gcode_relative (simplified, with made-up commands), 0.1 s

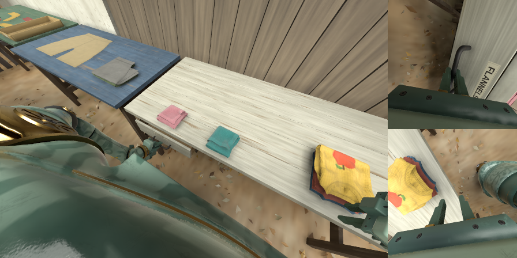R 356 -327 942, 14 1 -99, -96 27 -13, 32. L 321 405 668, 77 -3 -63, 64 1 77, 10. Base. Head 32 56. Camera 123 38 1374, 47 30 -83, 53 -85 0

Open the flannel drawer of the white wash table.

T2 G91 G1 X-5.5 Y0.7 Z0.0 A0.0 B0.0 C0.0 S0.4
